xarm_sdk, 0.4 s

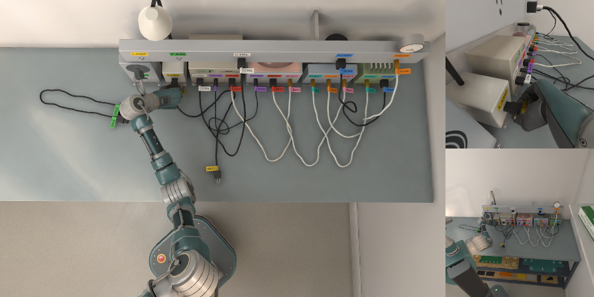R 578 -487 894, 41 -40 -82, -71 -71 -1, 9, tips 15 30 124, 15 65 125, 7 45 63, -10 43 56, -22 42 51. Base. Camera 163 -352 2125, 10 -9 -99, -67 -74 0
arm.set_servo_cartesian([578.1, -487.5, 894.1, -179.0, -35.0, -45.5])
arm.set_gripper_position(82)
arm.move_thumb(14.7, 30.4, 124.0)
arm.move_index(15.0, 64.6, 125.0)
arm.move_middle(6.7, 44.8, 62.9)
arm.move_ring(-9.9, 43.4, 55.6)
arm.move_little(-21.8, 41.6, 50.8)
base.move(0.0, 0.0, 0.0)

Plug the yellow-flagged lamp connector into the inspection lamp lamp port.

arm.set_servo_cartesian([585.8, -490.4, 894.5, -179.0, -35.5, -45.5])
arm.set_gripper_position(0)
arm.move_thumb(19.2, 62.7, 109.6)
arm.move_index(21.9, 31.0, 109.2)
arm.move_middle(6.7, 44.8, 62.8)
arm.move_ring(-10.1, 42.8, 55.8)
arm.move_little(-21.2, 41.2, 51.1)
base.move(-0.1, 0.1, 0.0)
